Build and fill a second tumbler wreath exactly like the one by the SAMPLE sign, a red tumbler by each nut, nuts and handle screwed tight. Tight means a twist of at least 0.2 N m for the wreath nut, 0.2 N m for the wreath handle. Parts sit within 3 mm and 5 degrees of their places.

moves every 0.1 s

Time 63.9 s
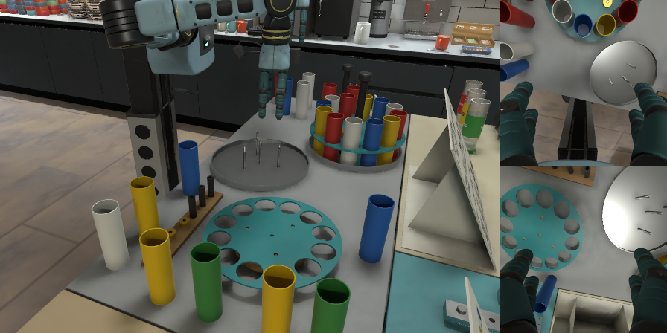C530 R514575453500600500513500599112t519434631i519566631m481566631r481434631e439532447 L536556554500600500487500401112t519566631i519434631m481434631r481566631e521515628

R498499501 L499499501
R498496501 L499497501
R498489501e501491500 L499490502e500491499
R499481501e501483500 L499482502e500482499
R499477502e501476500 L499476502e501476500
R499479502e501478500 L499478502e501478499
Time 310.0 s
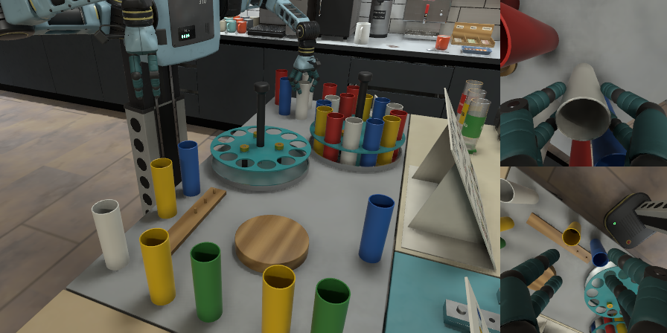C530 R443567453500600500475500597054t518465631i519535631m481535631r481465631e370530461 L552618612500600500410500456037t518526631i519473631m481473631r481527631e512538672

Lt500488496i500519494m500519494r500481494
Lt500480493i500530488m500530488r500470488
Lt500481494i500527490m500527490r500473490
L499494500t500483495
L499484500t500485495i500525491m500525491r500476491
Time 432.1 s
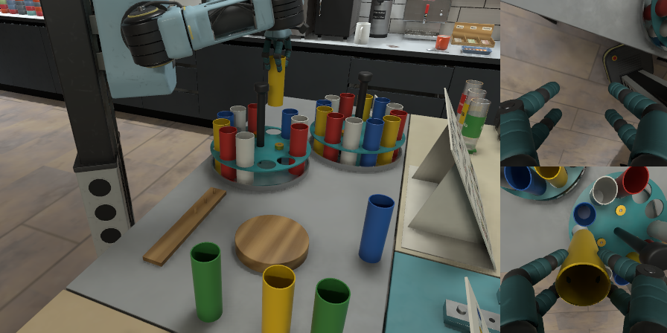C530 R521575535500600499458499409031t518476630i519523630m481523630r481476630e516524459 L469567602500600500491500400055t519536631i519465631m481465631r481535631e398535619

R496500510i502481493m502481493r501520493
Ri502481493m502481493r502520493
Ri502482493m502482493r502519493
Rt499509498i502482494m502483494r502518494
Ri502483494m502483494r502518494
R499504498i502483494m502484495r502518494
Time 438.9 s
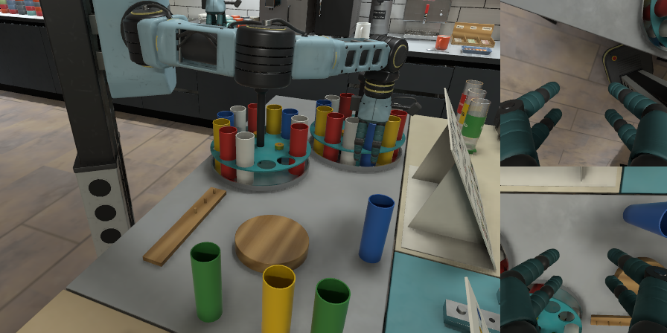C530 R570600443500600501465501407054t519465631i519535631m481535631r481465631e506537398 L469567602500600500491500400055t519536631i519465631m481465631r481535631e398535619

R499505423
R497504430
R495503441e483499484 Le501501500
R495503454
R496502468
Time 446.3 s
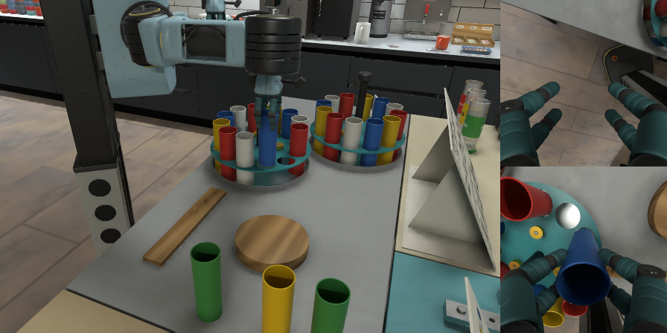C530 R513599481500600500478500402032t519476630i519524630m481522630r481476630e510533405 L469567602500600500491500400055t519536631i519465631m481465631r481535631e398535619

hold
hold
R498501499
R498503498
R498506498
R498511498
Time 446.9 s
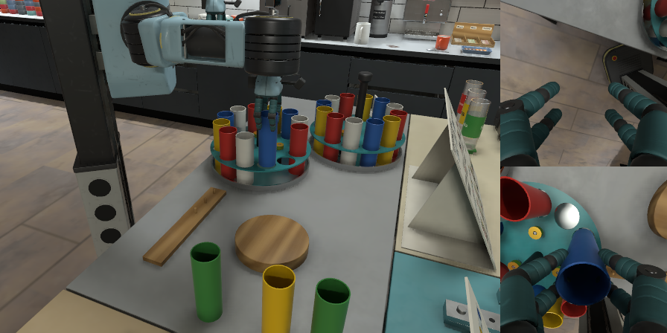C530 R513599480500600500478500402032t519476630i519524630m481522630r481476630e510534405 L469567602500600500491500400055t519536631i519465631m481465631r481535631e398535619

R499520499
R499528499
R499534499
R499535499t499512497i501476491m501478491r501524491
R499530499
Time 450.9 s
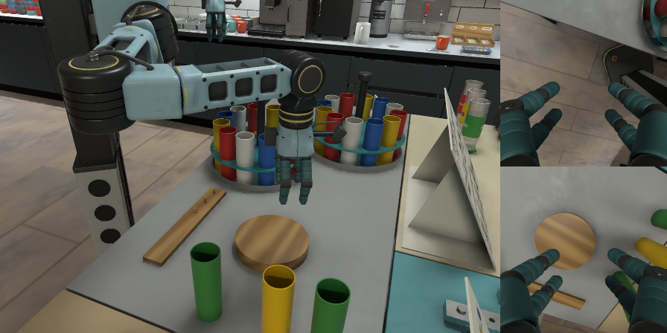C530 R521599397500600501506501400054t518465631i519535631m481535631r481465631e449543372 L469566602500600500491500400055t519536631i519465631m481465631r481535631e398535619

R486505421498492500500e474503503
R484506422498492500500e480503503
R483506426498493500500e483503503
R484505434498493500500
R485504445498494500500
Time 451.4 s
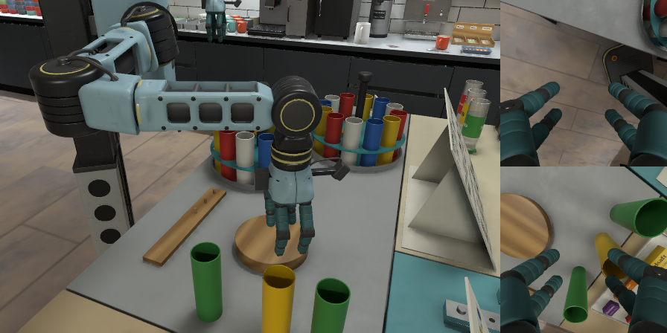C530 R516601367500600501517501401054t518465631i519535631m481535631r481465631e440544373 L469566602500600500491500400055t519536631i519465631m481465631r481535631e398535619

R488504457498495500500
R491502471
R495501484
R497500494
hold
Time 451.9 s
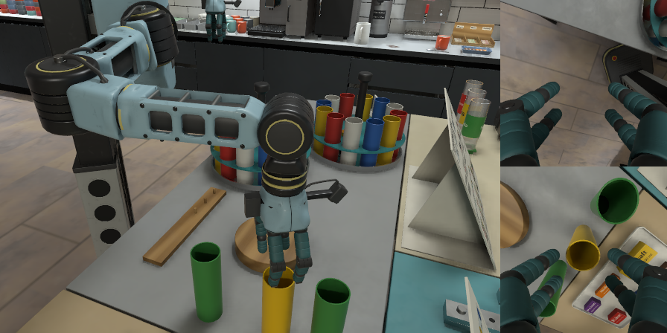C530 R513602355500600500521500402054t518465631i519535631m481535631r481465631e439544373 L469566602500600500491500400055t519536631i519465631m481465631r481535631e398535619

R499500500500500500500
hold
hold
R499510501
R499519501e501503500
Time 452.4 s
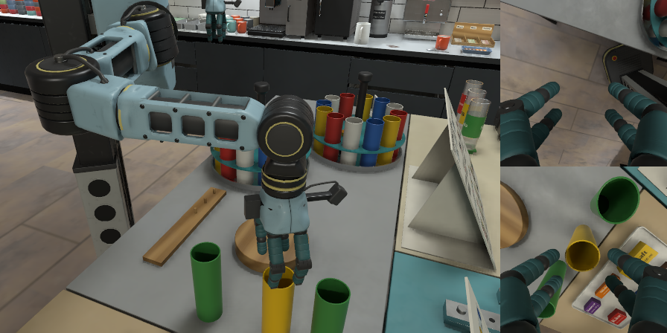C530 R513603355500600500521500402054t518465631i519535631m481535631r481465631e439544373 L469566602500600500491500400055t519536631i519465631m481465631r481535631e398535619

R499523501e501503500
R499521501e502505500
R499522501
R499525501
R499524500
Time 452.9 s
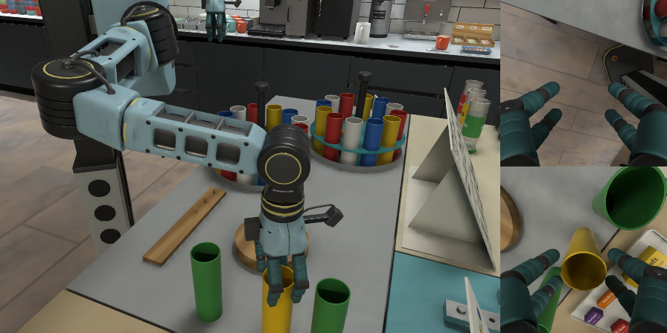C530 R513614355500600500521500402054t518465631i519535631m481535631r481465631e440545373 L469566602500600500491500400055t519536631i519465631m481465631r481535631e398535619

R499519500
hold
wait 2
R499500500
hold
hold
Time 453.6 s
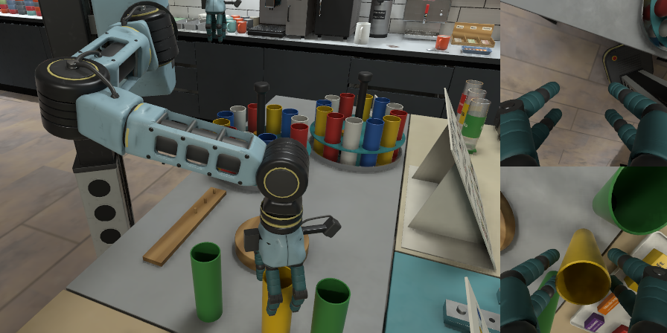C530 R513618355500600500521500402054t518465631i519535631m481535631r481465631e441545373 L469566602500600500491500400055t519536631i519465631m481465631r481535631e398535619

Rt500512500i500488500m500488500r500512500
Rt500504500i500493499m500494500r500507499
Rt500514497i500478495m500479495r500521495
Rt500505500i500494500m500495500r500505500
Rt500502500i500499500m500499500r500501500
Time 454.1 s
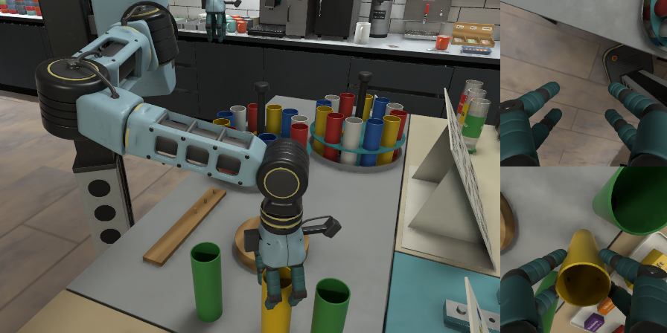C530 R513618355500600500521500402035t519474630i519525631m481524630r481475630e441545373 L469566602500600500491500400055t519536631i519465631m481465631r481535631e398535619

Rt500510497i500483495m500485496r500517495
Rt500520492i500468486m500469487r500531486
Rt500522492i500465484m500467485r500533485
R500493501t500518493i500469486m500471487r500529487
R499483501t500516495i500472489m500474489r500526489
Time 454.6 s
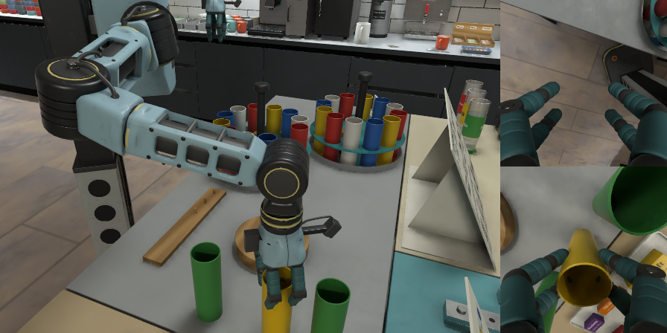C530 R513618355500600500521500402031t519477630i519524630m481523630r481478630e441545373 L469566602500600500491500400055t519536631i519465631m481465631r481535631e398535619

R499471501t499514495i500475490m500476490r500524490e495500501
R499462500t499513496i500476491m500477491r500523491e494498501
R500453507500499500500m500478492r500522492e495500501
R502444519500498500500i500477491
R504437531500496500500r500521492
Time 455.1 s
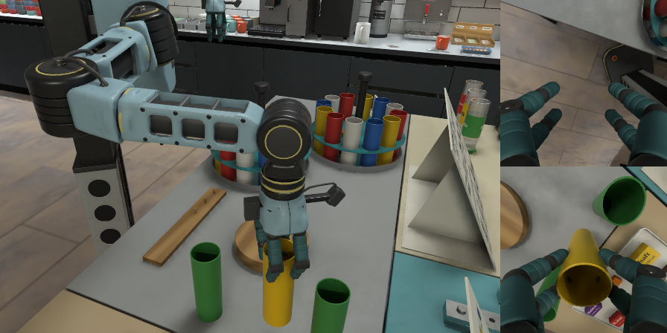C530 R513604356500600500522500402032t519476630i519524630m481523630r481478630e439544373 L469566602500600500491500400055t519536631i519465631m481465631r481535631e398535619

R504433537500496501500t500513497
R504437542500495501500e507485497
R505445548500495501500e509479497 Le500500500
R507459558501493501500e511475498 Le500500500
R508474567501492501500t499512496i500479492m500480492
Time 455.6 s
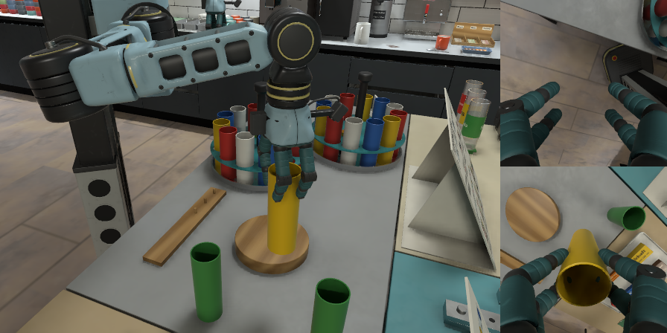C530 R515579372501600499528499404032t519476630i519524630m481523630r481477630e440538372 L469566602500600500491500400055t519536631i519465631m481465631r481535631e399535619

R509486574501491501500m500480493r500520493
R509492578501491500500t499511497i500479493
R510494579501491500500
R509495579502490500500
R509495579502490500500
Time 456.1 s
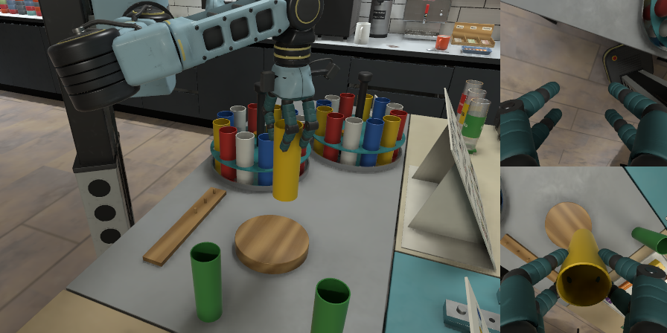C530 R519573405500600498540498409032t519476630i519524630m481523630r481477630e453535372 L469566602500600500491500400055t519536631i519465631m481465631r481535631e398535619

R508495579502490501500
R508495579501490501500
R508495579501490500500
R509496580501491500500e572502528
R509496579502492500500e572500536
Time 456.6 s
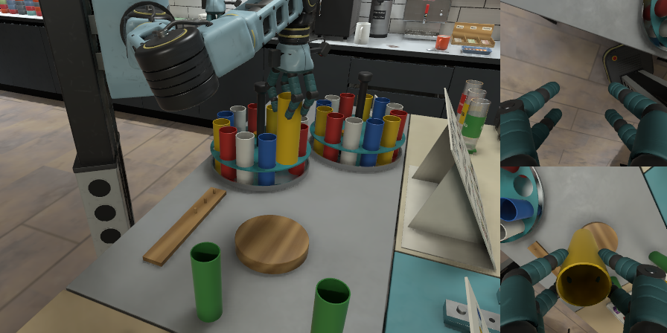C530 R522571434500600499552499414032t519476630i519524630m481523630r481477630e480536378 L469566602500600500491500400055t519536631i519465631m481465631r481535631e398535619

R508496579502493500500e570498544
R508496579501494500500e565496549
R508498579501495499500
R508503579
R507509572
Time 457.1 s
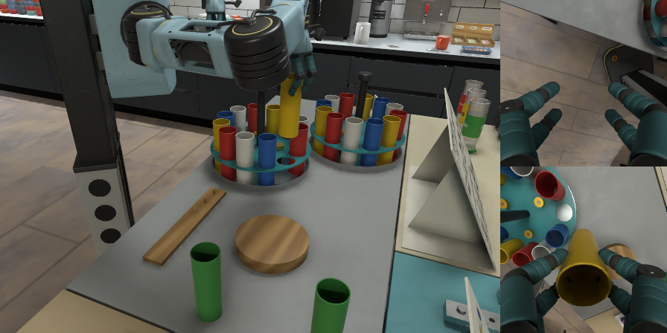C530 R526570470500600499560499420032t519476630i519524630m481523630r481477630e506534399 L469567602500600500491500400055t519536631i519465631m481465631r481535631e398535619

R505516559
R503521541
R501526522
R500534508
R499546501
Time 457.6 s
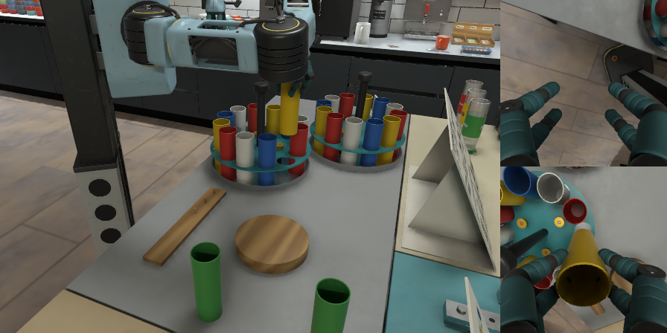C530 R527578486500600499560499420032t519476630i519524630m481523630r481477630e514538413 L469567602500600500491500400055t519536631i519465631m481465631r481535631e398535619

R499550499
R499546499
R499536499
R499525499
R498515499
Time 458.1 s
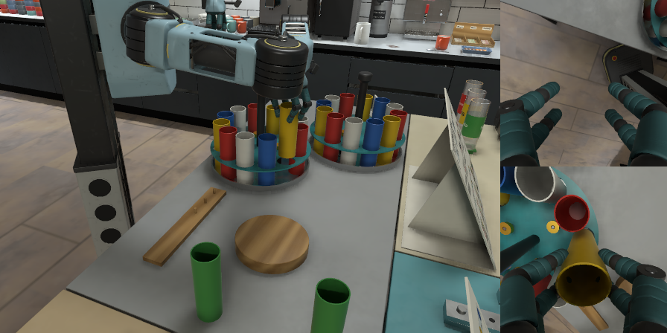C530 R527597487500600500560499420032t519476630i519524630m481523630r481477630e514545412 L469567602500600500491500400055t519536631i519465631m481465631r481535631e398535619

hold
R499503499
hold
hold
hold
R499500498
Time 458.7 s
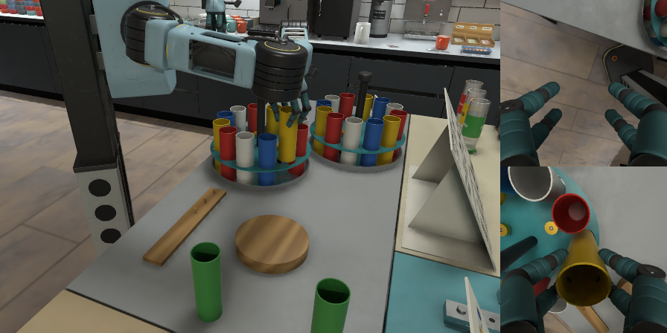C530 R527599487500600500560500420032t519476630i519524630m481523630r481477630e513546411 L469567602500600500491500400055t519536631i519465631m481465631r481535631e398535619

R499502497
R499506497i501479492m501480493r501520493
R499511498i501479492m501480493r501520493
R499520499i501479492m501480493r501520493
R499528500i501479493m501480493r501520493
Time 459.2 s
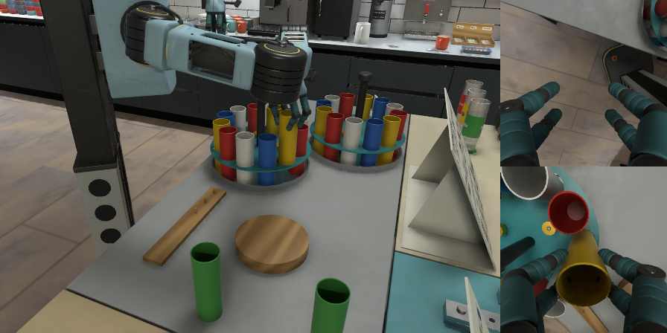C530 R527601486500600500560500420032t519476630i519524630m481523630r481477630e513547411 L469567602500600500491500400055t519536631i519465631m481465631r481535631e398535619

R499534500i501479493m501480493r501520493
R499535500i501479493m501480493r501520493
R498530499i501479493m501480493r501520493e499509501
R498521499501500500500i501479493m501480493r501520493e500504502
R499511499i501479492m501480493r501520493e500502501
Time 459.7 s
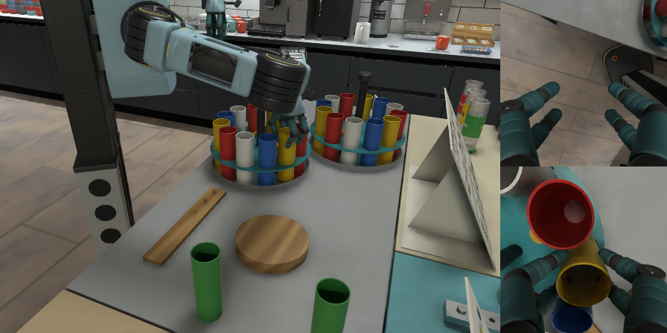C530 R527615486500600499560500420032t519476630i519524630m481523630r481477630e513551412 L469567602500600500491500400055t519536631i519465631m481465631r481535631e398535619

R499504499i501479492m501480493r501520493
Ri501479493m501480493r501520493
Ri501479493m501480493r501520493
Ri501479493m501480493r501520493
Ri502479493m502480493r502520493
Rt500506499i501489497m501490497r501510497
Rt500501500i500501500m500501500r500500501
Rt500498500i500502500m500502500r500498500
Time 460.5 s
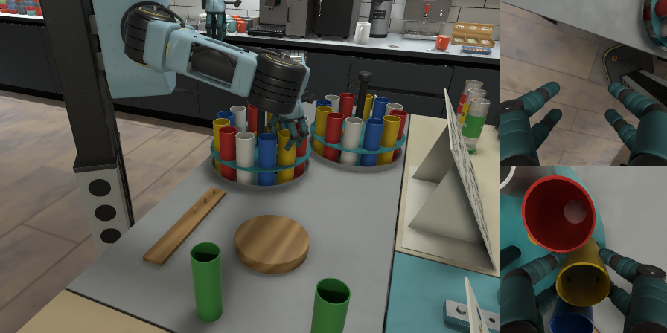C530 R527616486500600500560500420034t519475631i519525631m481524630r481476631e512552412 L469567602500600500491500400055t519536631i519465631m481465631r481535631e398535619

Rt500496500i500504500m500504500r500496500
Rt500490500i500509500m500510500r500490500
Rt500490500i500510500m500510500r500489500
Rt499494500i500507500r500493500
R499500499i500503500
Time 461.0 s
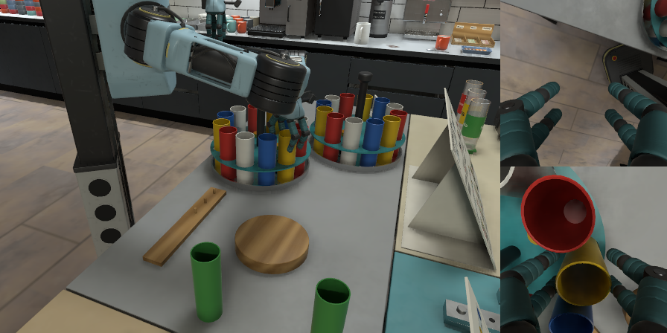C530 R527616486500600500560500420054t519465631i519535631m481534630r481466631e512552412 L469567602500600500491500400055t519536631i519465631m481465631r481535631e398535619

R499494499
R499482499
R500468499
R500456499
R502451490
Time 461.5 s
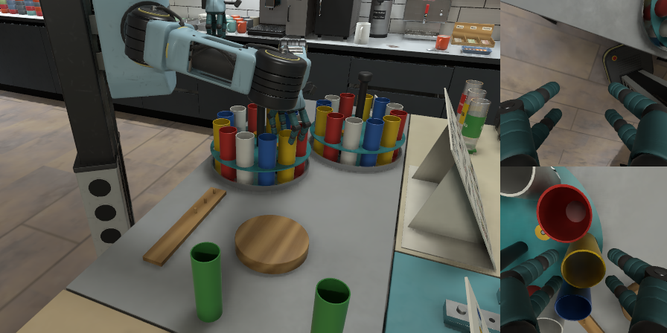C530 R527610486500600500560500420055t518465631i519535631m481535630r481465631e513549411 L469567602500600500491500400055t519536631i519465631m481465631r481535631e398535619

R505451472500499500500
R509455453
R511459441
R512462435499499501500
R513464434
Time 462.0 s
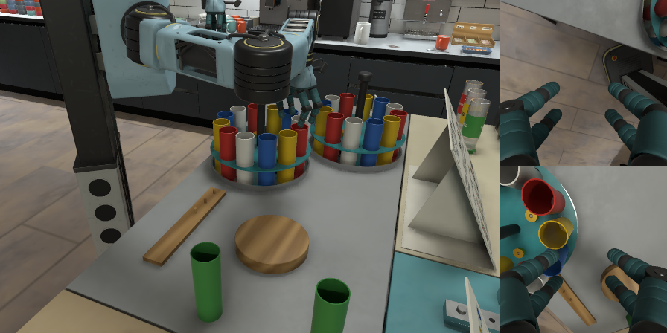C530 R531591472501600501561500420055t518465631i519535631m481535630r481465631e505541397 L469567602500600500491500400055t519536631i519465631m481465631r481535631e398535619

R513466434
R513467433
R512469436499501500500
R511472442
R509477452
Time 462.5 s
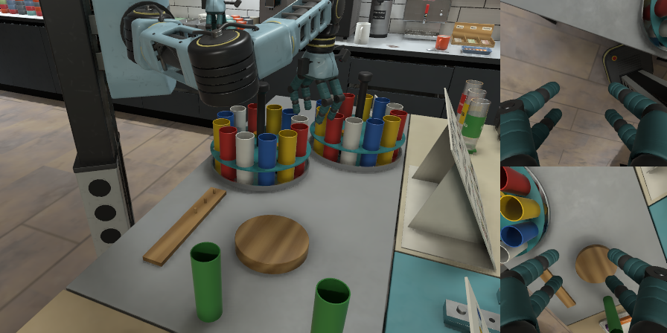C530 R537576443500600501561501420055t518465631i519535631m481535630r481465631e491537384 L469567602500600500491500400055t519536631i519465631m481465631r481535631e398535619

R507483462
R505488474
hold
R500497494
hold
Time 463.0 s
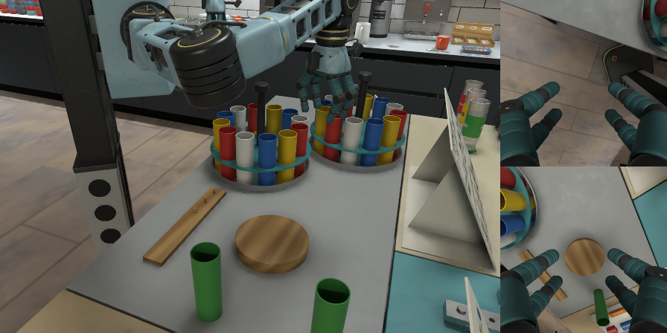C530 R540572433500600501560500420055t518465631i519535631m481535630r481465631e487536381 L469567602500600500491500400055t519536631i519465631m481465631r481535631e398535619

hold
hold
hold
hold
hold
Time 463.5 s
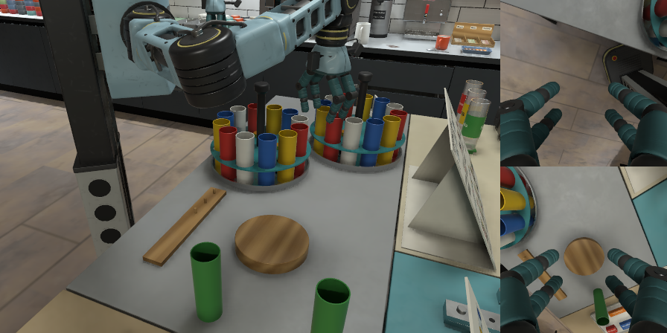C530 R540572433500600500560500420055t518465631i519535631m481535630r481465631e487536381 L469567602500600500491500400055t519536631i519465631m481465631r481535631e398535619

hold
hold
hold
hold
hold
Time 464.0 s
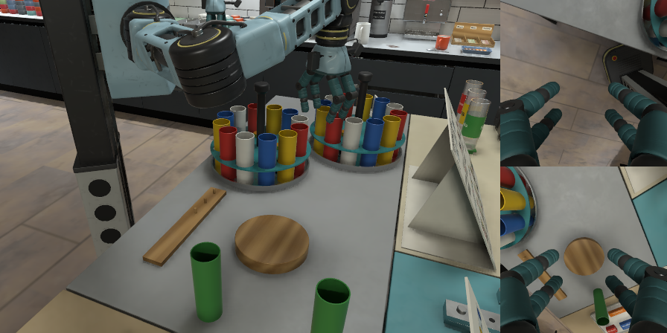C530 R540572433500600500560500420055t518465631i519535631m481535630r481465631e487536381 L469567602500600500491500400055t519536631i519465631m481465631r481535631e398535619

done
